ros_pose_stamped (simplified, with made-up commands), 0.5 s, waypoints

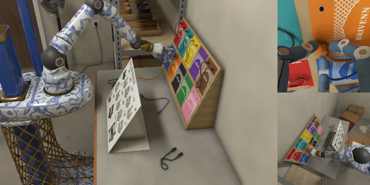R 716 233 175, 90 9 -43, -41 54 -74, 21, tips 0 -19 147, 16 9 146, -15 9 146. Base. Camera 323 -1252 963, 10 81 -57, 99 -13 -1
pose: {position: {x: 0.7159, y: 0.2333, z: 0.1746}, orientation: {x: -0.427, y: 0.730, z: -0.222, w: 0.485}}
gripper: {position: 0.0208}
thumb: {thumb_x: 0.0000, thumb_y: -0.0186, thumb_z: 0.1470}
index: {index_x: 0.0160, index_y: 0.0092, index_z: 0.1464}
middle: {middle_x: -0.0155, middle_y: 0.0093, middle_z: 0.1465}
base: {forward: 0.0000, left: 0.0000, turn_left: 0.000}

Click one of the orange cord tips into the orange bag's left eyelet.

pose: {position: {x: 0.7161, y: 0.2332, z: 0.1745}, orientation: {x: -0.425, y: 0.731, z: -0.223, w: 0.485}}
gripper: {position: 0.0069}
thumb: {thumb_x: 0.0000, thumb_y: -0.0103, thumb_z: 0.1464}
index: {index_x: 0.0097, index_y: 0.0060, index_z: 0.1465}
middle: {middle_x: -0.0092, middle_y: 0.0056, middle_z: 0.1467}
base: {forward: 0.0001, left: 0.0001, turn_left: 0.000}
